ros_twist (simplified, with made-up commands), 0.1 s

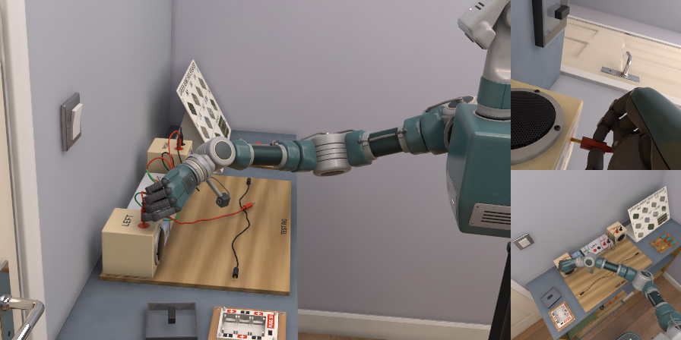R 740 88 141, 85 31 -43, -31 95 7, 0, tips 16 35 105, 19 56 107, 6 45 62, -10 42 56, -22 42 51. Base. Camera 378 1306 776, 10 -92 -38, -99 -13 6

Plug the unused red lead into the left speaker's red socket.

twist: {linear: {x: 0.000, y: 0.000, z: 0.000}, angular: {x: 0.00, y: 0.00, z: 0.00}}
gripper: {position: 0.000}
thumb: {thumb_x: 0.000, thumb_y: 0.000, thumb_z: 0.000}
index: {index_x: 0.000, index_y: 0.000, index_z: 0.000}
middle: {middle_x: 0.000, middle_y: 0.000, middle_z: 0.000}
ring: {ring_x: 0.000, ring_y: 0.000, ring_z: 0.000}
little: {little_x: 0.000, little_y: 0.000, little_z: 0.000}
cmd_vel: {linear: {x: 0.000, y: 0.000}, angular: {z: 0.00}}
